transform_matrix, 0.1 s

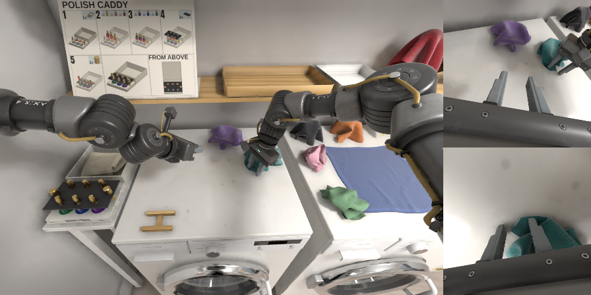R 616 -158 18, 1 18 -98, 85 51 10, 40. L 586 59 168, 65 -44 -62, -56 -83 0, 33. Base. Head -3 41. Camera 134 -4 558, 75 -4 -66, -5 -100 0
right matrix: -0.521 0.853 0.009 0.616 0.840 0.511 0.184 -0.158 0.152 0.104 -0.983 0.018; gripper: 0.040
left matrix: 0.512 -0.564 0.647 0.586 -0.350 -0.826 -0.442 0.059 0.784 0.000 -0.621 0.168; gripper: 0.033
base: 0.000 0.000 0.000
head: -0.052 0.720

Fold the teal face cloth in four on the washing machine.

right matrix: -0.520 0.854 0.007 0.616 0.840 0.511 0.183 -0.158 0.153 0.101 -0.983 0.015
left matrix: 0.513 -0.564 0.647 0.586 -0.350 -0.826 -0.442 0.059 0.784 0.000 -0.621 0.168
head: -0.051 0.719
